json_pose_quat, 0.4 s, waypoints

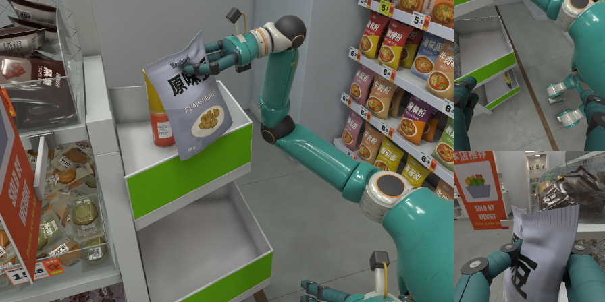R 550 -394 674, 98 11 -16, 11 -99 -4, 0, tips 0 -10 144, 12 6 145, -12 8 145. L 402 30 440, -27 -68 -68, -92 40 -3, 126, tips 0 75 145, 12 -74 147, -12 -74 147. Camera 700 306 963, -26 -78 -57, -95 32 -1
{"right": {"position": [0.550, -0.394, 0.674], "rotation": [0.050, -0.761, -0.029, -0.646], "gripper": 0.000, "thumb": [0.000, -0.010, 0.144], "index": [0.012, 0.006, 0.145], "middle": [-0.012, 0.008, 0.145]}, "left": {"position": [0.402, 0.030, 0.440], "rotation": [0.328, 0.500, -0.768, 0.229], "gripper": 0.126, "thumb": [0.000, 0.075, 0.145], "index": [0.012, -0.074, 0.147], "middle": [-0.012, -0.074, 0.147]}}

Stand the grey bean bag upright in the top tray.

{"right": {"position": [0.565, -0.470, 0.653], "rotation": [0.029, -0.751, -0.049, -0.658], "thumb": [0.000, -0.002, 0.141], "index": [0.012, 0.003, 0.143], "middle": [-0.012, 0.003, 0.144]}}
